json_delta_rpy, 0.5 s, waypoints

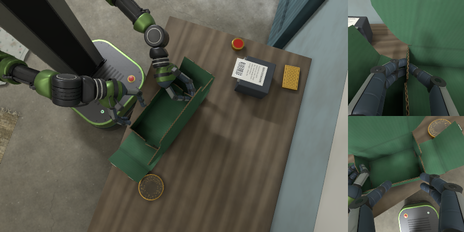R 483 -61 111, 56 5 -83, -12 -98 -13, 60, tips 0 -39 145, 12 37 146, -12 38 146. L 585 115 50, 90 1 -44, 1 -100 0, 0, tips 0 9 144, 12 -5 146, -12 -5 146. Base. Camera 710 -117 929, -14 15 -98, 78 63 -1

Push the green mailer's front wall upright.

{"right": {"position": {"x": 85.6, "y": -38.6, "z": -20.9}, "rotation": {"roll": -2.8, "pitch": -8.4, "yaw": 8.0}, "grip": 0.48, "thumb": {"thumb_x": 0.0, "thumb_y": 0.0, "thumb_z": -0.1}, "index": {"index_x": 0.0, "index_y": 0.1, "index_z": 0.1}, "middle": {"middle_x": 0.0, "middle_y": -0.4, "middle_z": 0.1}}, "left": {"position": {"x": -0.1, "y": -2.1, "z": -6.9}, "rotation": {"roll": 0.2, "pitch": -2.0, "yaw": 0.3}, "thumb": {"thumb_x": 0.0, "thumb_y": -18.7, "thumb_z": -9.8}, "index": {"index_x": 0.0, "index_y": 14.6, "index_z": -7.2}, "middle": {"middle_x": 0.0, "middle_y": 14.7, "middle_z": -6.6}}}
